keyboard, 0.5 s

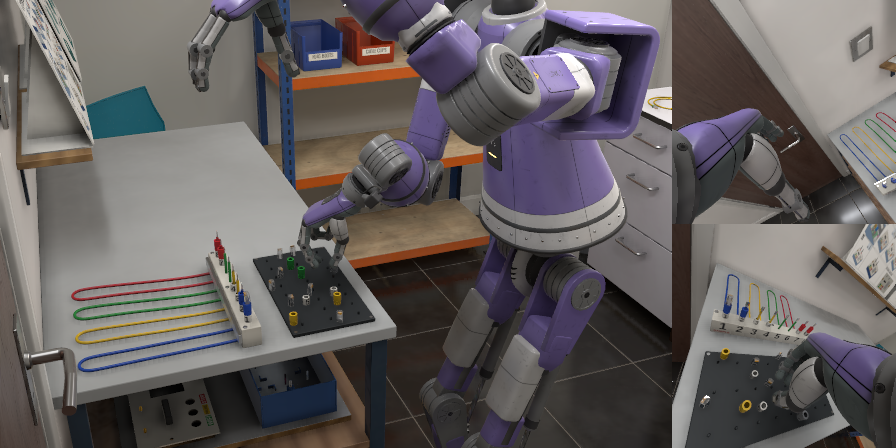R -26 702 1252, 0 100 -1, -97 1 25, 17, tips 15 31 125, 24 63 125, 7 62 125, -10 41 66. L -112 277 968, 0 100 0, 94 0 35, 96, tips 15 12 123, 21 -106 124, 4 -106 125, -13 -107 122. Base. Camera 773, 0 45 89, 100 1 0

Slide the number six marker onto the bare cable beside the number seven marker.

R> d8 f3 w2 e3
